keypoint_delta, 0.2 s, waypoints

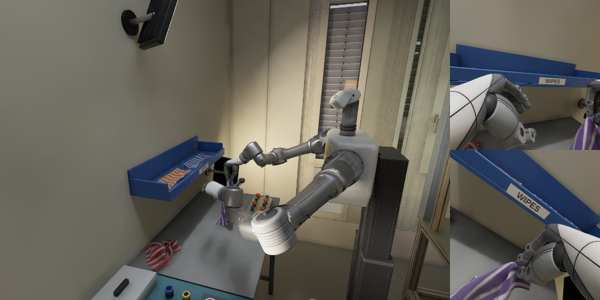R 19 559 1340, -13 99 6, -90 -15 41, 0, tips 17 41 135, 28 53 135, 6 55 136, -11 51 131. L -50 534 1129, 3 61 79, 87 37 -32, 37, tips 14 -24 134, 25 -77 135, 7 -77 135, -11 -77 131. Base. Camera 831, 0 28 96, 100 1 0

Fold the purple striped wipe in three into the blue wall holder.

R500456498505500498495499499t503526490i495489495m500492496r500500500 L499507490504476520501477513t500500500m500501500 B500500500
